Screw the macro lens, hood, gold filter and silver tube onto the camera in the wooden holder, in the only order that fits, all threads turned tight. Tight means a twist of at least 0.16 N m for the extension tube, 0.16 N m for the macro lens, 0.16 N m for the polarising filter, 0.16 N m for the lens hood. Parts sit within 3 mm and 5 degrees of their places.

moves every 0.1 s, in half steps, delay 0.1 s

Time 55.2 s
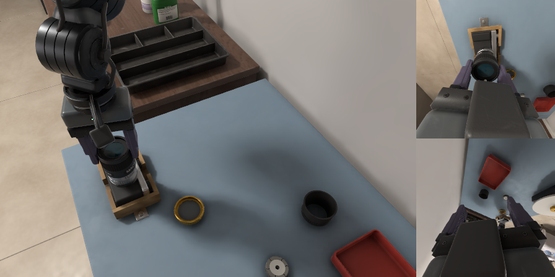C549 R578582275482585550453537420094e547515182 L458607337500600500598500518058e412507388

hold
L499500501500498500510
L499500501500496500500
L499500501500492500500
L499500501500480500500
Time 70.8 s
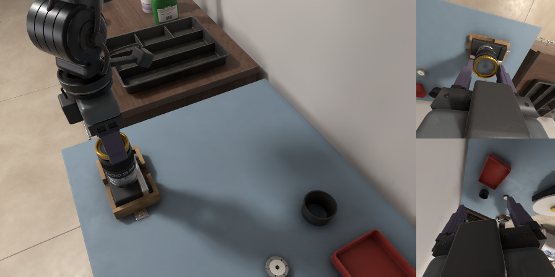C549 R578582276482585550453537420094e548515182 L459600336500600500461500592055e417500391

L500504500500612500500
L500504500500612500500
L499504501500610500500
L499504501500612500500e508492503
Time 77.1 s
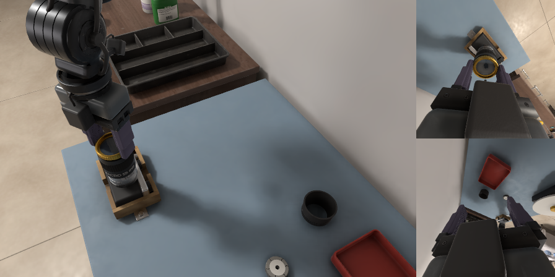C549 R578582276482585550453537420094e547515182 L459600336500600500415500553055e416501391

L500500500500610500500
L500500500500610500500
L500500500500610500500e511492503
L500500500500610500500
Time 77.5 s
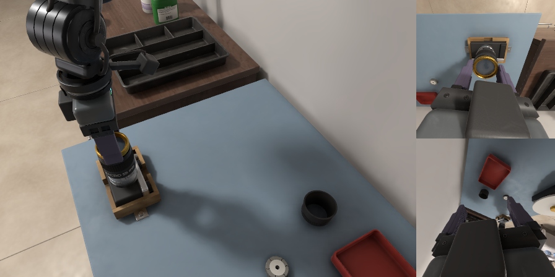C549 R578582276482585550453537420094e547515182 L458600336500600500482500598055e417500391

L500500500500610500500
L500500500500610500500
L500500500500610500500
L500500500500610500500
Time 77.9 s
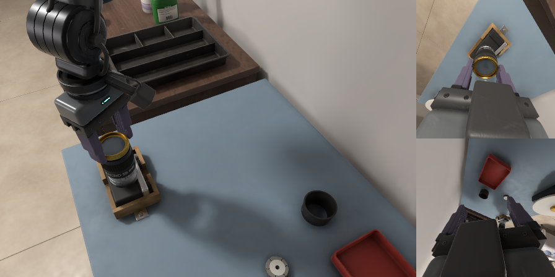C549 R578582276482585550453537420094e547515182 L458600336500600500561500579055e419499392

L500500500500610500500e510492504
L500500500500610500500
L500500500500610500500
L500500500500602500500
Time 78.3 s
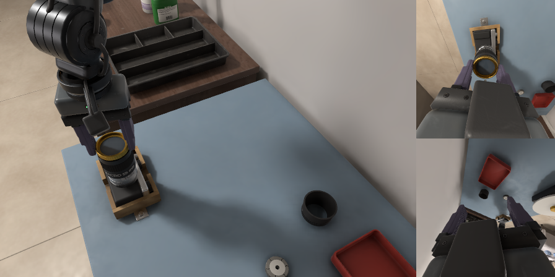C549 R578582276482585550453537420094e548515182 L458601336500600500600500508055e420497392

L500500500500562500500
L500500500500522500500
hold
hold
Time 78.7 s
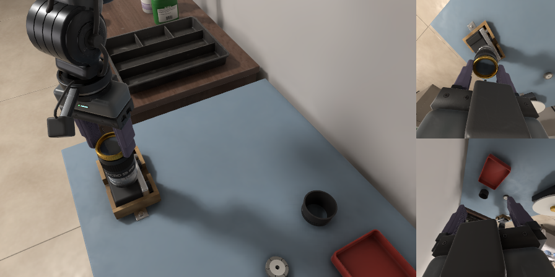C549 R578582276482585550453537420094e548515182 L458601336500600500595500469055e421497392

L500500500500498500511
L500500500500496500500
L500500500500492500500
L500500500500480500500
L500500500500444500500
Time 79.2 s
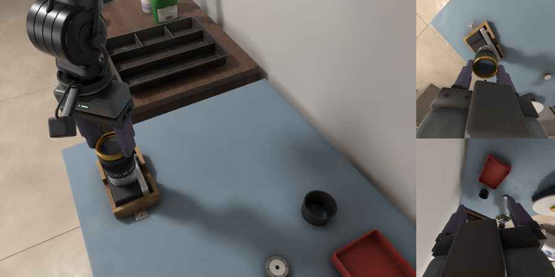C549 R578582276482585550453537420094e548515182 L458601336500600500596500473055e421497392

L500500500500410500500e497500500
L500500500500394500500
L501500501500390500500
L500502500500390500500
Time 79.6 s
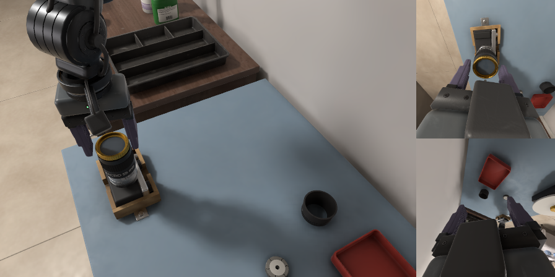C549 R578582276482585550453537420094e547515182 L459600336500600500595500531066e420497392

L499500499500390500500
L500500500500390500500
L500500500500390500500e497502500
L500500500500392500500
